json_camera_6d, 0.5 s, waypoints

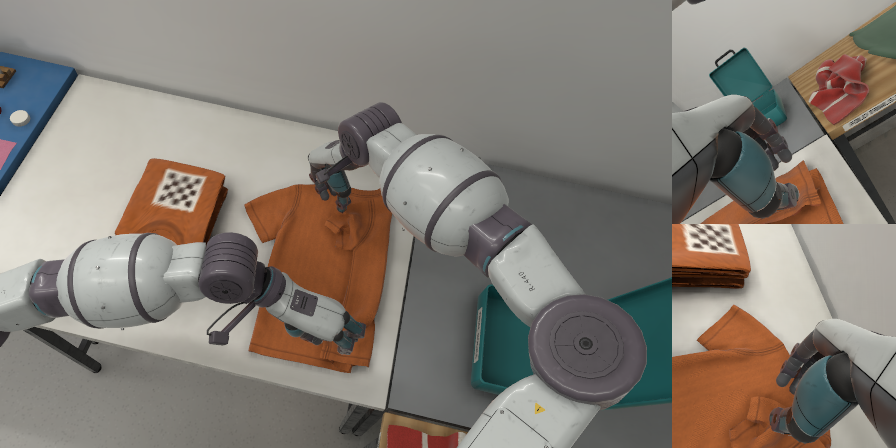R -4 -54 1043, 9 67 73, -55 -58 60, 29, tips 21 33 153, 30 83 154, 6 83 154. L -12 209 904, 20 51 84, -96 -9 28, 29, tips 21 -33 153, 30 -83 155, 6 -83 155. Base. Camera 986, 7 -47 -88
{"right": {"position": [-0.004, -0.054, 1.043], "rotation": [-0.832, 0.457, -0.314, -0.547, -0.580, 0.604], "gripper": 0.029, "thumb": [0.021, 0.033, 0.153], "index": [0.030, 0.083, 0.154], "middle": [0.006, 0.083, 0.154]}, "left": {"position": [-0.012, 0.209, 0.904], "rotation": [-0.220, 0.854, -0.472, -0.956, -0.092, 0.280], "gripper": 0.029, "thumb": [0.021, -0.033, 0.153], "index": [0.030, -0.083, 0.155], "middle": [0.006, -0.083, 0.155]}, "base": [0.000, 0.000, 0.000]}

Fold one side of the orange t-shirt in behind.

{"right": {"position": [-0.020, -0.056, 1.043], "rotation": [-0.836, 0.449, -0.314, -0.544, -0.611, 0.575], "gripper": 0.033, "thumb": [0.021, 0.031, 0.153], "index": [0.030, 0.085, 0.154], "middle": [0.006, 0.085, 0.154]}, "left": {"position": [-0.025, 0.207, 0.907], "rotation": [-0.220, 0.850, -0.478, -0.961, -0.104, 0.256], "gripper": 0.032, "thumb": [0.022, -0.031, 0.153], "index": [0.030, -0.083, 0.155], "middle": [0.006, -0.083, 0.155]}, "base": [0.000, 0.000, 0.000]}
